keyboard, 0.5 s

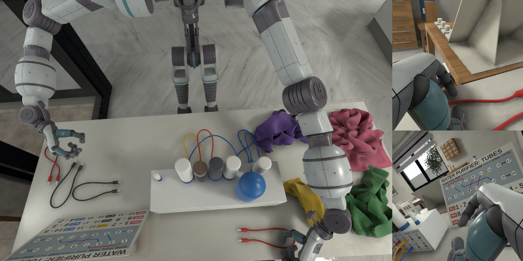R -517 788 312, 90 43 -5, 3 -17 -98, 11, tips 24 36 133, 26 81 135, 8 54 93. L 296 970 -71, -58 81 5, 10 1 99, 11, tips 25 -36 133, 26 -81 135, 9 -55 93. Base. Camera 970, -5 90 43, 100 5 0

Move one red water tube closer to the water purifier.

L> r1 s1 x6 thumb 0 -4 0 index 0 5 0
